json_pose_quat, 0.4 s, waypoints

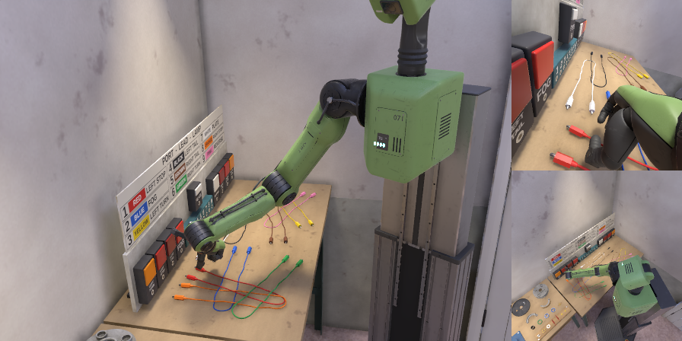R 320 -503 45, 5 -29 -96, -96 -27 3, 12, tips 17 27 106, 17 66 108, 6 43 75, -10 40 66. Base. Camera 1066 511 877, -64 -66 -39, -70 71 -4
{"arm": {"position": [0.320, -0.503, 0.045], "rotation": [0.103, 0.790, -0.594, 0.108], "gripper": 0.012, "thumb": [0.017, 0.027, 0.106], "index": [0.017, 0.066, 0.108], "middle": [0.006, 0.043, 0.075], "ring": [-0.010, 0.040, 0.066]}, "base": [0.000, 0.000, 0.000]}

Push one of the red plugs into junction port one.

{"arm": {"position": [0.312, -0.509, 0.024], "rotation": [0.108, 0.779, -0.610, 0.102], "gripper": 0.013, "thumb": [0.017, 0.027, 0.107]}, "base": [0.000, 0.000, -0.001]}
